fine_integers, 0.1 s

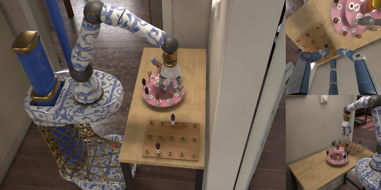R 492 -32 1046, 0 1 -100, 86 51 0, 26, tips 0 -21 146, 18 10 147, -18 11 147. Base. Camera 601 -1028 2070, -16 67 -73, 99 15 -9
49215,-3184,104576,-15428,-27267,-92,2640,0,-2133,14641,1849,1023,14674,-1831,1054,14676,0,0,0

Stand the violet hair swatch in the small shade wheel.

50066,-6728,101325,-15752,-27171,-68,2658,0,-2067,14638,1854,1037,14670,-1766,1027,14677,0,19,1
